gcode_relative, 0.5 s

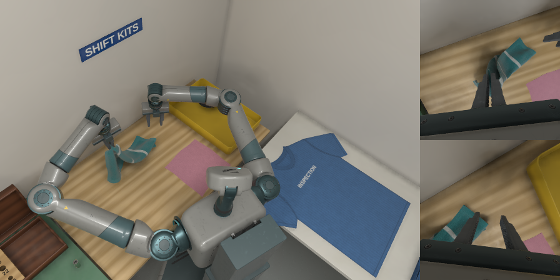R 709 -38 913, 12 -2 -99, -31 -95 -2, 52. L 596 233 1027, 15 -12 -98, 12 -98 13, 6. Base. Camera -284 413 2253, 46 -39 -80, -52 -85 11

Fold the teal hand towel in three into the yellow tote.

T2 G91 G1 X0.0 Y0.0 Z0.0 A0.0 B0.0 C0.0 S6.8
